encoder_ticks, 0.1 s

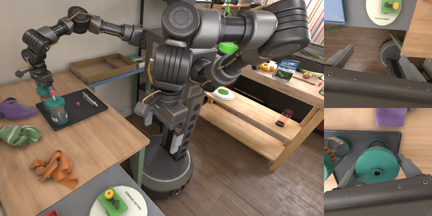R joints 107 22 -130 62 -67 30 107, 654 -322 113, 0 0 -100, 39 -92 0, 89. L joints -25 141 35 104 -76 43 136, 460 402 342, 0 0 -100, 0 -100 0, 110. Torso joints 657. Base. Camera 702 651 698, -54 -58 -61, -79 60 13
3271,2293,565,2750,1284,2390,3269,89,1763,3651,2450,3227,1186,2535,3598,110,657,0,0,2048

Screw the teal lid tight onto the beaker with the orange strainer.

3267,2290,553,2752,1300,2392,2908,89,1763,3652,2450,3226,1186,2536,3597,110,657,0,0,2048
